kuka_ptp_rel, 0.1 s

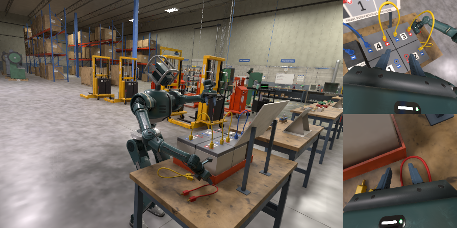R joints 56 33 -61 48 102 -60 -73, 614 -216 35, 22 60 -77, 94 -35 0, 45. L joints 95 59 -58 119 99 -76 15, 437 143 448, 46 -54 -70, -77 -64 -1, 50. Torso joints 379. Base. Camera 981 -1222 665, -54 81 -22, 82 56 7

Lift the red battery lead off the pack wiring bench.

R: PTP_REL {A1 -0.19, A2 -0.60, A3 0.14, A4 -1.05, A5 0.03, A6 0.14, A7 -0.75}
